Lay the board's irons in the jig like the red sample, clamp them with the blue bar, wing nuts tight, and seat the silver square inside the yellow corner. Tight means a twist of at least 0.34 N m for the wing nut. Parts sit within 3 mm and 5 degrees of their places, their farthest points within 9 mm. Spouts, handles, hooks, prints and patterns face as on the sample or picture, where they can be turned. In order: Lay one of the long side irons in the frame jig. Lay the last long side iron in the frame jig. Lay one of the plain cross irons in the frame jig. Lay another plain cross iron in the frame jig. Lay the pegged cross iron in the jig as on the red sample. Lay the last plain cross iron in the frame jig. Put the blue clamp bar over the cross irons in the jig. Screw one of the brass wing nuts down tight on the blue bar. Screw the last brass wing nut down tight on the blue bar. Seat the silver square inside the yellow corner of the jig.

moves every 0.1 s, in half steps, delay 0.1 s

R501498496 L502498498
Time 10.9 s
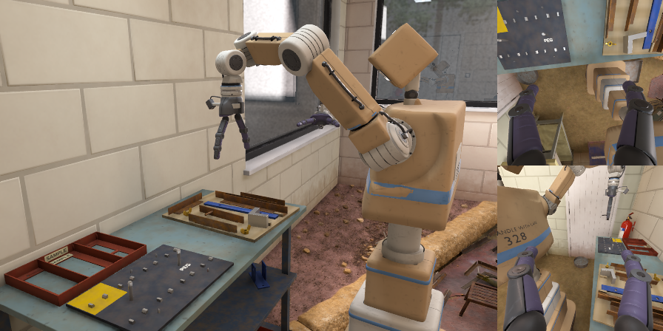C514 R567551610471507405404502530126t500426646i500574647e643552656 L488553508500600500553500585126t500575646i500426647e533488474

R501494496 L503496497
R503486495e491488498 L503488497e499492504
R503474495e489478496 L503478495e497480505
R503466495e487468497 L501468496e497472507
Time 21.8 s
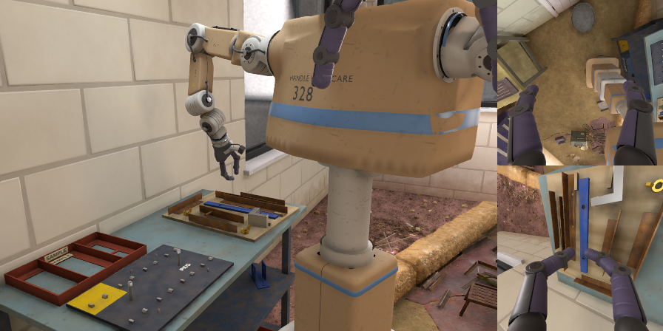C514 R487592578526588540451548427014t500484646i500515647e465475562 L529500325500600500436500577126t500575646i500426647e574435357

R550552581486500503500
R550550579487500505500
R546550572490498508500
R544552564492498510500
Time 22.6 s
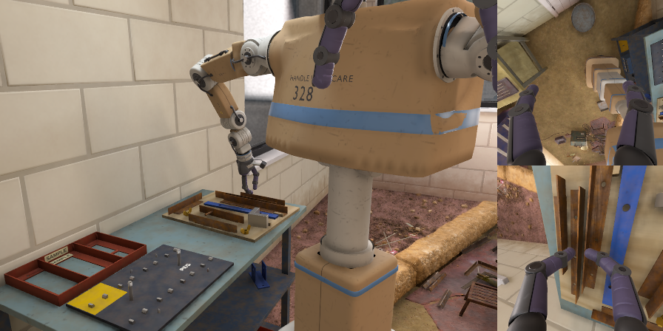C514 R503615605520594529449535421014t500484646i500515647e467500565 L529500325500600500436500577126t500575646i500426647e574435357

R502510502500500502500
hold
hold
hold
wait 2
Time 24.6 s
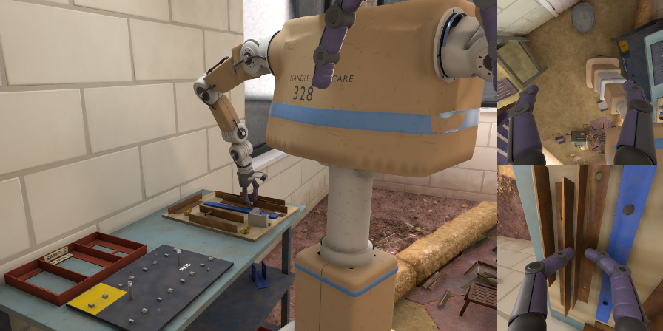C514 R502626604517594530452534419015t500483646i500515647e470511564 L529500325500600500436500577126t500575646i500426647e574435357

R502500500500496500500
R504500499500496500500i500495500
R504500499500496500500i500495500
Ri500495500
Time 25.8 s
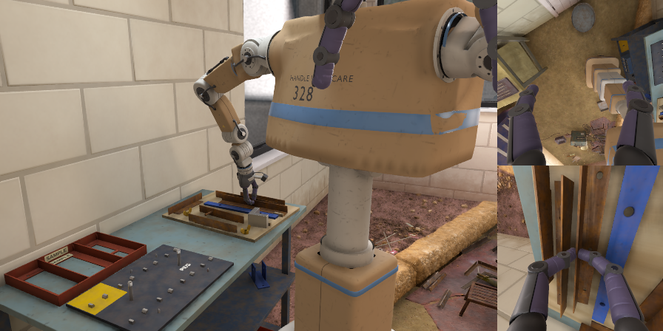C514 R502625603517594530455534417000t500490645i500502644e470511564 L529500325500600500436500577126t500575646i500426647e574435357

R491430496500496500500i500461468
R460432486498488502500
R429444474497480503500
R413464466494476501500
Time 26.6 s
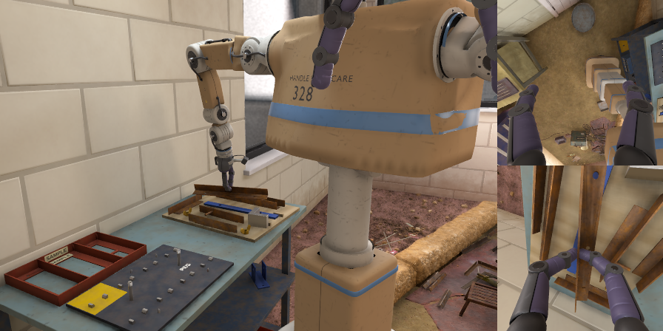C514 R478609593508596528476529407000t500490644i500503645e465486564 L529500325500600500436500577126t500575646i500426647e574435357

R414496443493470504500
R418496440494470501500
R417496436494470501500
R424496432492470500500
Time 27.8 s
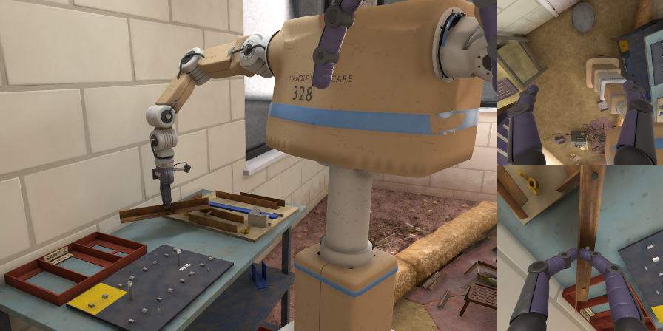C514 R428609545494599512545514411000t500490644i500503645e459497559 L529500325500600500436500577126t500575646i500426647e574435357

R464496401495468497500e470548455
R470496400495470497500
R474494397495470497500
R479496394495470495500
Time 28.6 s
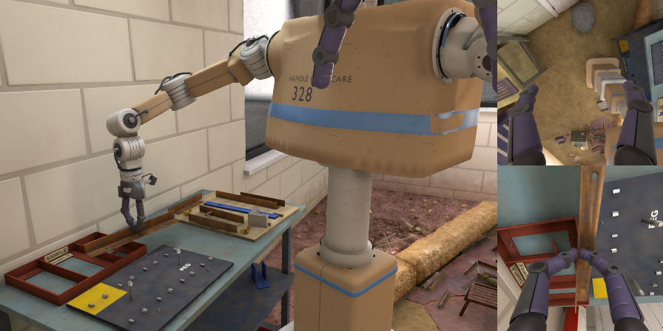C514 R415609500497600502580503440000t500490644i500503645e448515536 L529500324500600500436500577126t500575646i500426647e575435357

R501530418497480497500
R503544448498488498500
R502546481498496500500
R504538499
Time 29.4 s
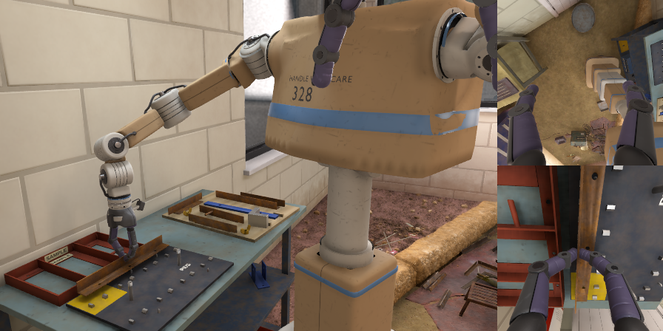C514 R414622483500600500588500453000t500490644i500503645e446524516 L529500325500600500436500577126t500575646i500426647e575435357

hold
hold
hold
R506494499
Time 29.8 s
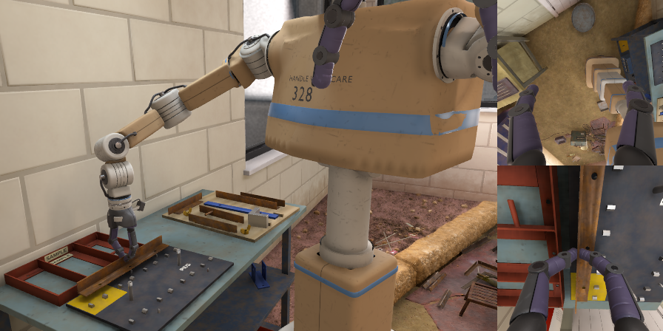C514 R414622483500600500588500453000t500490644i500503645e446524516 L529500324500600500436500577126t500575646i500426647e575435357

R506492499
hold
hold
hold
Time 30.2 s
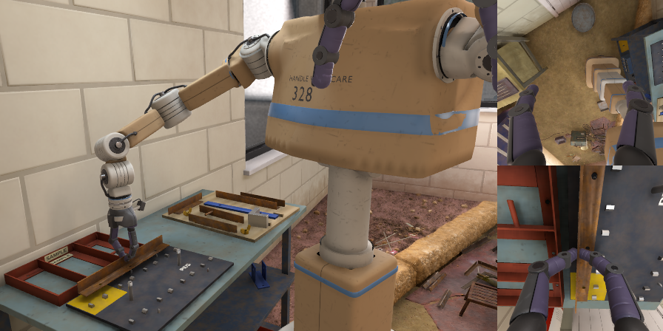C514 R414622483500600500588500453000t500490644i500503645e446524517 L529500324500600500436500577126t500575646i500426647e575435357

R506500499497498497500
R506506499495498495500
R506508499
R504506499
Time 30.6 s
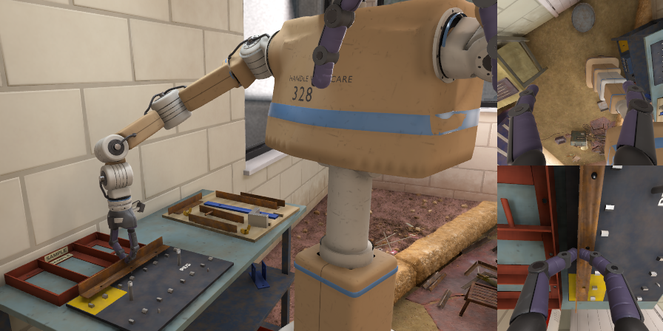C514 R415624483502600498589497454000t500490644i500503645e446525516 L529500324500600500436500577126t500575646i500426647e575435357

R504506501
R504506501
R502506500
R502502500
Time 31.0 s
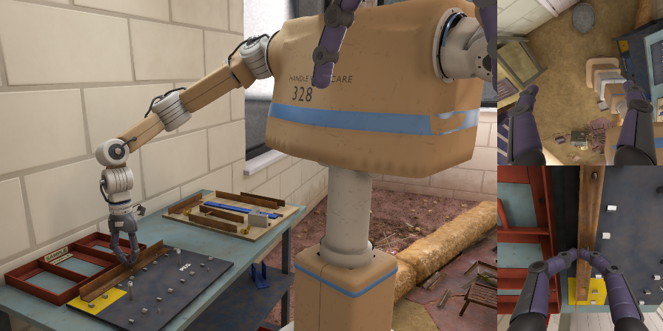C514 R415626483502600498589497454000t500490644i500503645e447526515 L529500324500600500436500577126t500575646i500426647e575435357

hold
R504500501t500526485i500460466
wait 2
R502496502
hold
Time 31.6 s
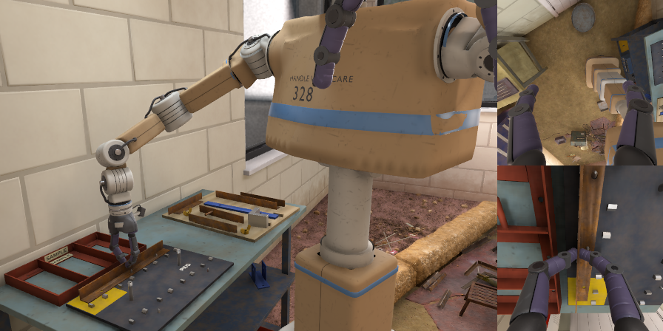C514 R415627482502600498589497454000t500491644i500503645e447526514 L529500324500600500436500577126t500575646i500426647e575435357

hold
hold
R504494501
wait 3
Ri500461466
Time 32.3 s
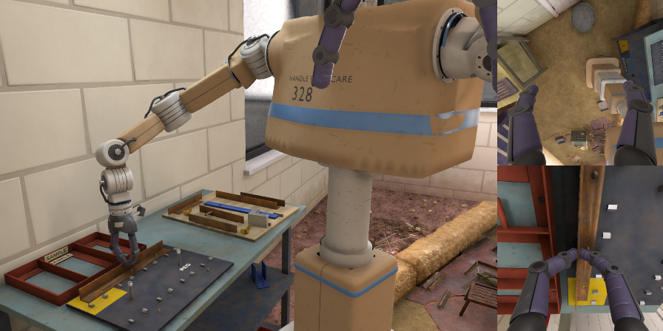C514 R415626482502600498589497454000t500490644i500503645e447526514 L529500324500600500436500577126t500575646i500426647e575435357

R504498499t500513493i500477485
Rt500499500i500501500
R504500501t500497500i500503500
Rt500496500i500505500
Rt500496500i500504500
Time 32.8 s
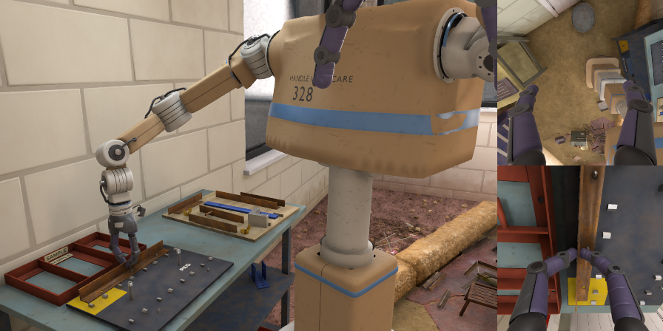C514 R415627482502600498589497454001t500488645i500506645e447526514 L529500324500600500436500577126t500575646i500426647e575435357

hold
Rt500501501i500505501
Rt500501501i500505501
Rt500500501i500505501
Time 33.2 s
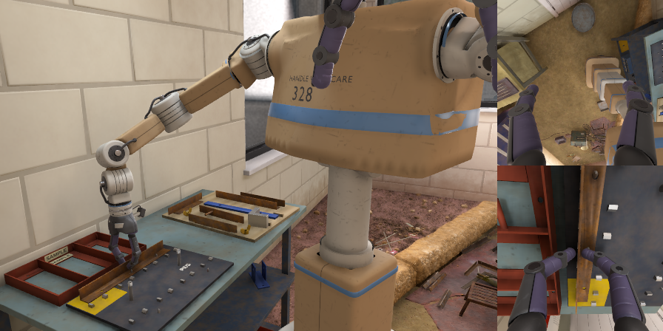C514 R415627482502600498589497454008t500486645i500510646e447526514 L529500324500600500436500577126t500575646i500426647e575435357

R504494499
R502492500
R502492502t500499500
R504486501i500501500
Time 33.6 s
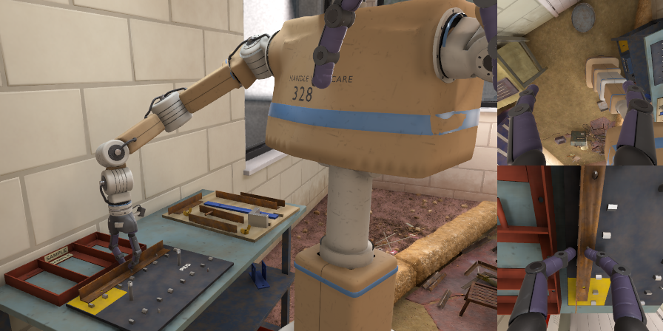C514 R415627482502600498589497454012t500485646i500514646e447526514 L529500324500600500436500577126t500575646i500426647e575435357

R504472501
R504454501498502502500
R506438507499502504500
R509438523499506513500
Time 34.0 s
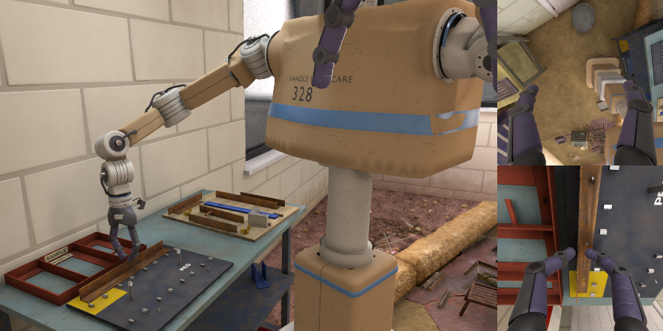C514 R415620483501600497588498453014t500485646i500515646e446524518 L529500324500600500436500577126t500575646i500426647e575435357

R515450542497512523500
R520468557498516527500
R524482566498520529500
R529492576500524527500
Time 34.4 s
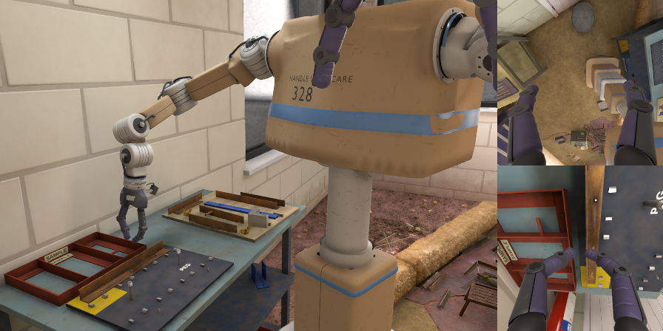C514 R417611493483598497582513445014t500484646i500515646e449517536 L529500325500600500436500577126t500575646i500426647e575435357

R532496583501526522500
R536496590502530520500
R537496594503532516500
R541498597502532510500
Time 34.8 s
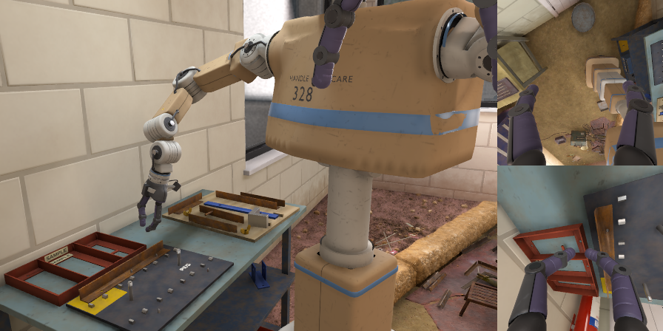C514 R423610512467594504565526429014t500484646i500515646e456510551 L529500325500600500436500577126t500575646i500426647e574435357

R543498595501530506500
R543498595503530505500
R545498595503532503500
R548498592500532502500
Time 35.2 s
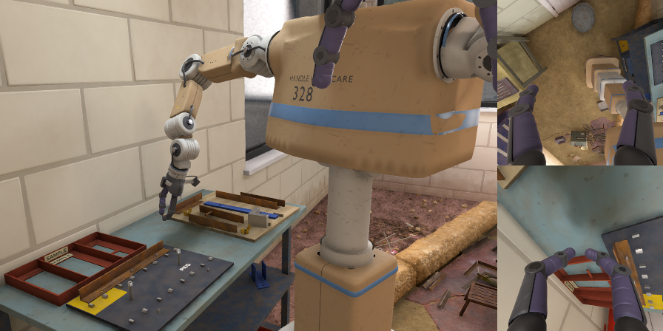C514 R432610534464592514545530416014t500484646i500515646e460500559 L529500325500600500436500577126t500575646i500426647e574435357

R550496591498532502500
R552496591498532502500
R556498590498530502500
R558498588497530503500
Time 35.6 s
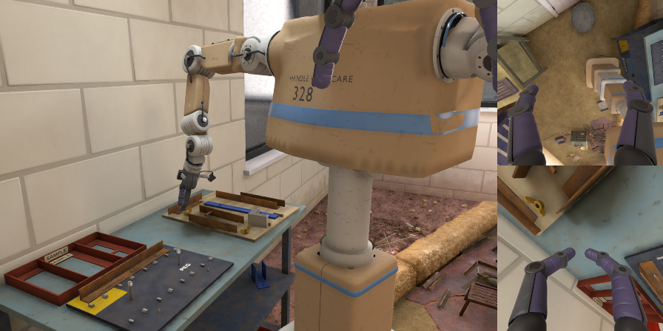C514 R442610554467592522523530407014t500484646i500515646e462492562 L529500325500600500436500577126t500575646i500426647e574435357

R560496587495530505500
R561496585495530505500
R563496585495530507500
R565498582495530507500
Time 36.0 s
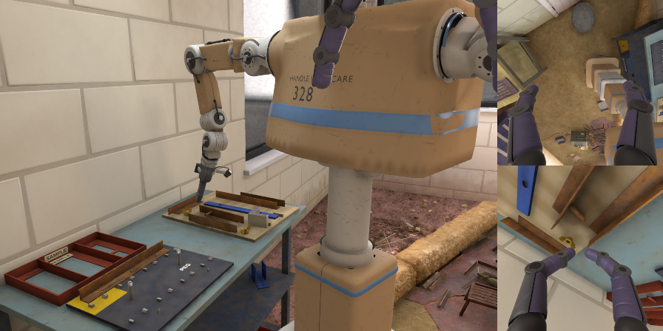C514 R455610574470592526500527404014t500484646i500515647e463489563 L529500325500600500436500577126t500575646i500426647e574435357

R569498581493530508500
R571498581494530510500
R572498579494530510500
R574496576492528510500
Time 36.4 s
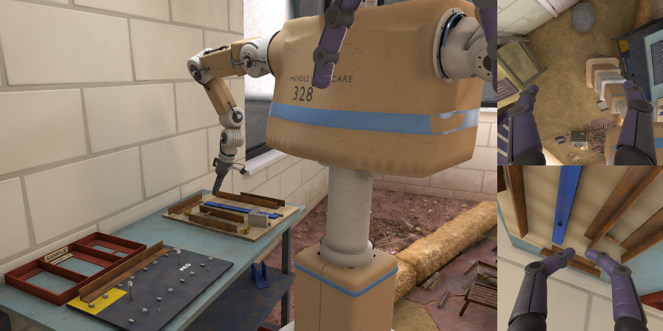C514 R470610592471591528476522405014t500484646i500515647e466495564 L529500325500600500436500577126t500575646i500426647e574435357

R578496577490528510500
R577498573486528509500
R572502566484526510500
R564508558485522507500e563558515
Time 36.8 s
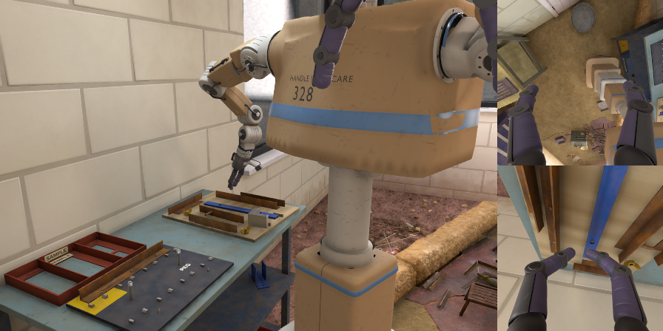C514 R485610609471592526456511411014t500484646i500515647e473506568 L529500325500600500436500577126t500575646i500426647e574435357

R550518542485516505500
R532524526489510504500
R517520513
R507514505
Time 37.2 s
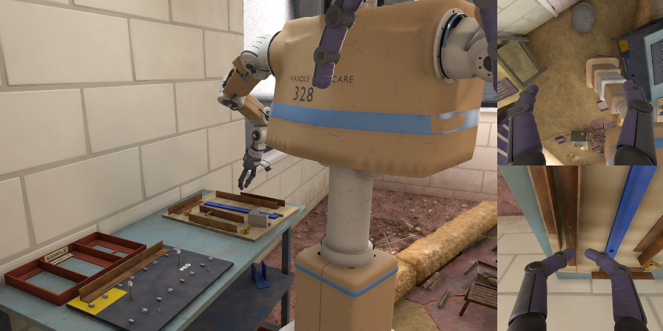C514 R495615617470594519446500416014t500484646i500515646e487516571 L529500325500600500436500577126t500575646i500426647e574435357

hold
R502498500500500500500
hold
R502498500
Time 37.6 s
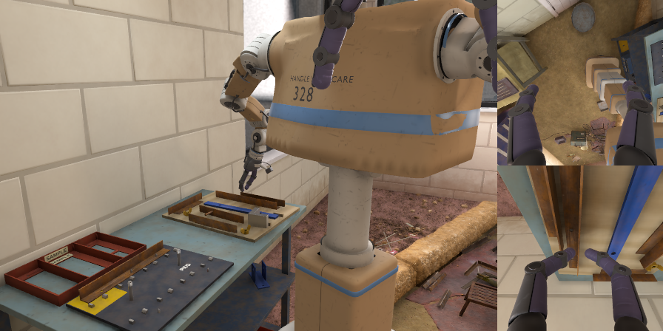C514 R495616617470593519446500416014t500484646i500515647e489518571 L529500325500600500436500577126t500575646i500426647e573435357

R504506501
R505522503
R505532503
R504536501
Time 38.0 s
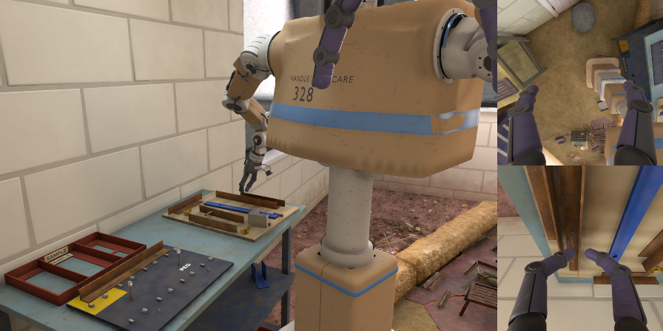C514 R495620617470593519446500416014t500484646i500515647e491519571 L529500325500600500436500577126t500575646i500426647e574435357

R504530499t500504500i500495500
R502520500
R502510500t500504500i500495500
R504506499t500504500i500495500
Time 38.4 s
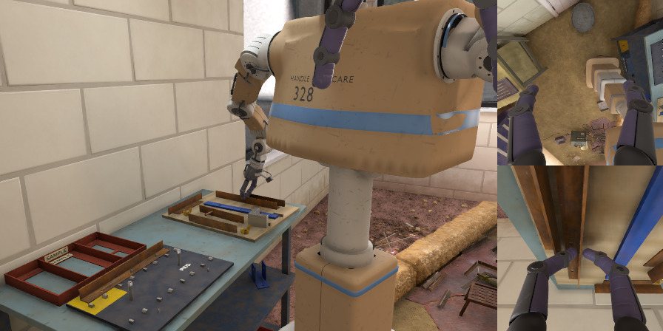C514 R495626618470593519446500416007t500488646i500511647e495524570 L529500325500600500436500577126t500575646i500426647e574435357

Rt500504500i500495500
R502498500t500504500i500495500
Rt500504500i500500499
Rt500506497i500490495
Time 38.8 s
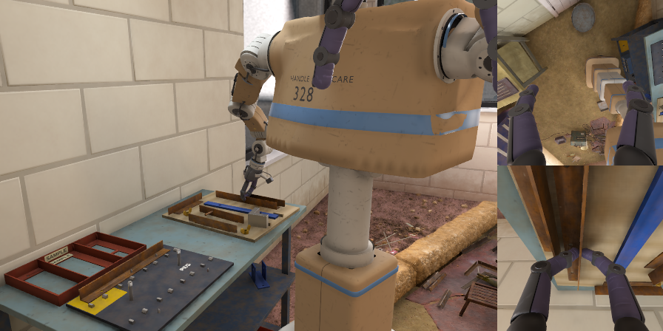C514 R495627617470593519446500416000t500492646i500509647e496525569 L529500325500600500436500577126t500575646i500426647e574435357

Rt500517490i500473484
Rt500526482i500459470
Rt500528481i500458467
hold
R502496500i500459468
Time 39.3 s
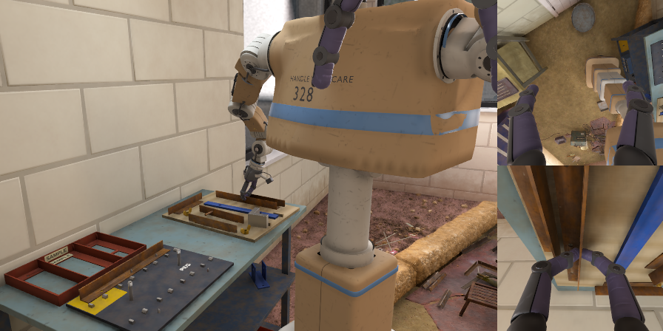C514 R495627618470593519446500416000t500494645i500507646e496525569 L529500325500600500436500577126t500575646i500426647e574435357

hold
hold
R502480500
R502462498
R497444497
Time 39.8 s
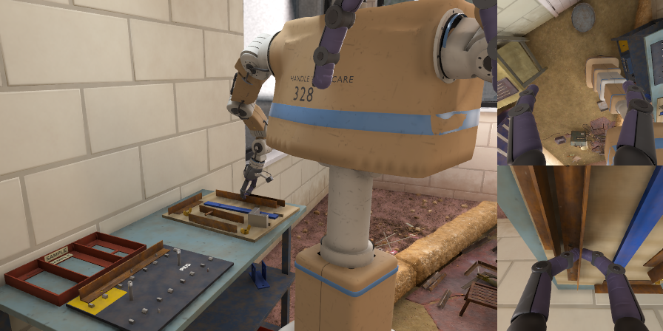C514 R495625618470593519446500416000t500494645i500507646e495524570 L529500325500600500436500577126t500575646i500426647e574435357

R488430492500498500500
R462436477500490500500
R434446461500484500500
R420466450498480500500
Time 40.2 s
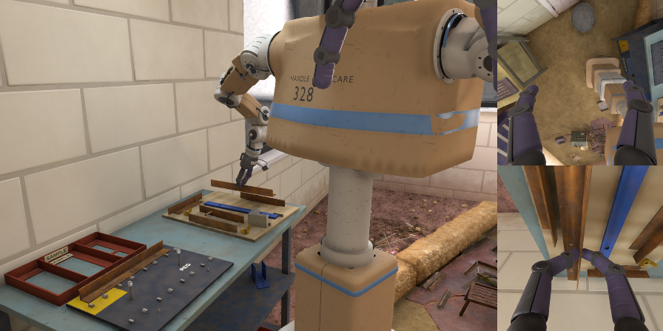C514 R489612614469593519450501413000t500494645i500507646e484514571 L529500325500600500436500577126t500575646i500426647e574435357

R412480443498478500500
R416490440500478500500
R415494438500476500500
R419496436498476500500
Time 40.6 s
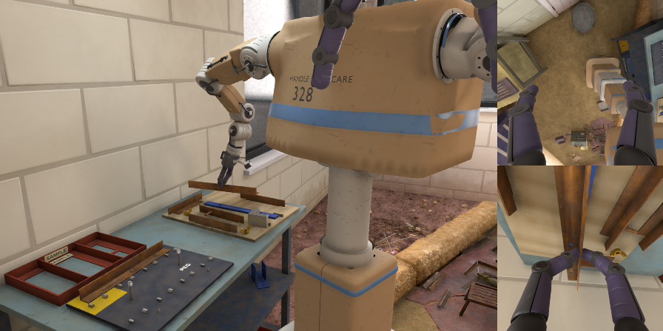C514 R470609601467593513465501406000t500494645i500507646e471503567 L529500325500600500436500577126t500575646i500426647e574435357

R422494433498476500500
R425494428500474500500
R429494425500474500500
R432494421498474500500
